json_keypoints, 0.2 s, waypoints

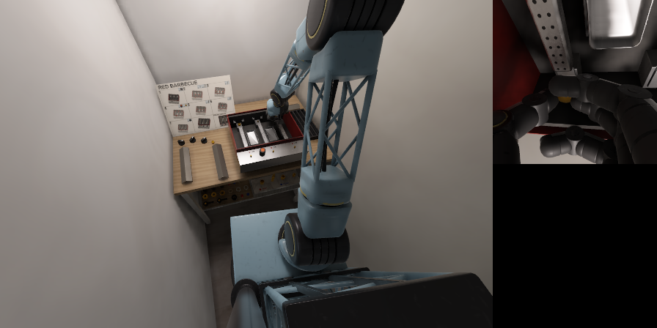R 783 -80 104, 49 -11 -87, 7 99 -9, 14, tips 0 -32 176, 30 -16 151, 0 5 174, -30 -24 134. Base. Camera 9 195 794, 53 -7 -84, -13 -99 0
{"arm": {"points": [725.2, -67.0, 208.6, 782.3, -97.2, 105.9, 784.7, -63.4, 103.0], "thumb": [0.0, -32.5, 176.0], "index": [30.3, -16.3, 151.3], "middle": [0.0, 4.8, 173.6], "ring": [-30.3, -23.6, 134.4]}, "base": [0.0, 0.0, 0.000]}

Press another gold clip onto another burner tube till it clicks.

{"arm": {"points": [725.1, -66.7, 209.1, 782.6, -90.2, 106.0, 784.1, -70.3, 104.2], "thumb": [0.0, -29.7, 175.3], "index": [30.3, -16.1, 151.7], "middle": [0.0, 1.5, 172.2], "ring": [-30.3, -23.7, 134.2]}, "base": [0.2, 0.0, 0.000]}
